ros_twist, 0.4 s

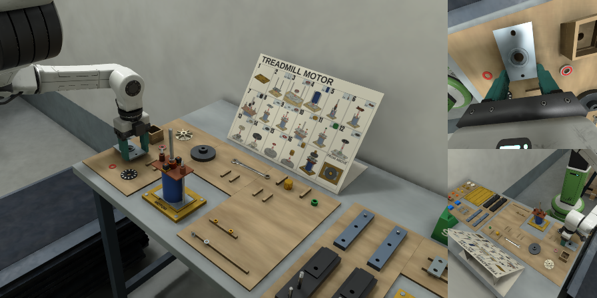R 667 234 22, 0 0 -100, 100 -6 0, 59. Base. Camera 112 -620 686, 63 56 -55, 68 -73 3

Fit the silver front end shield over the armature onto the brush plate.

twist: {linear: {x: -0.007, y: -0.044, z: 0.154}, angular: {x: 0.00, y: 0.00, z: 0.00}}
gripper: {position: 0.049}
cmd_vel: {linear: {x: 0.000, y: 0.000}, angular: {z: 0.000}}
